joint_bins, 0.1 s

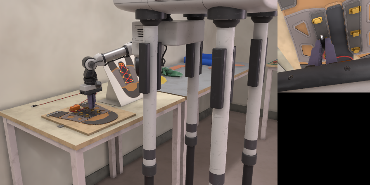R joints 63 100 -101 128 -89 75 -114, 617 -2 47, 1 0 -100, 3 100 0, 9. Torso joints 625. Base. Camera -482 922 516, 62 -74 -27, -77 -64 -2

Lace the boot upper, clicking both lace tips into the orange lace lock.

119 127 128 126 128 129 135 1 128 128 128 128
